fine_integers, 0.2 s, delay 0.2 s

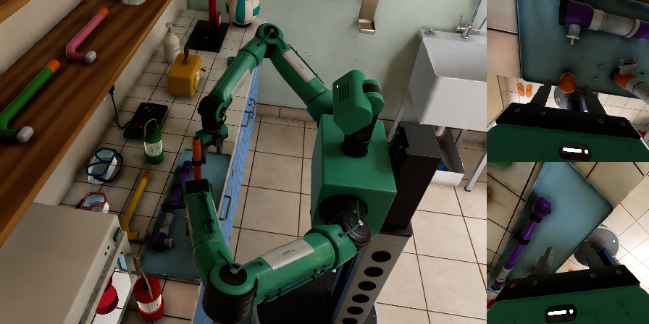R 508 -147 997, 1 1 -100, -69 -73 -2, 59. L 489 185 952, 0 0 -100, -2 -100 0, 64. Camera 304 951 2022, 6 -72 -69, -99 -12 5
50836,-14659,99715,-29034,11586,-125,5928,48922,18474,95179,31368,-254,43,6361

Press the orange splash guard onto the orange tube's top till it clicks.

50853,-14651,99707,-29040,11589,-129,5928,48905,18442,92357,31371,-245,40,6361
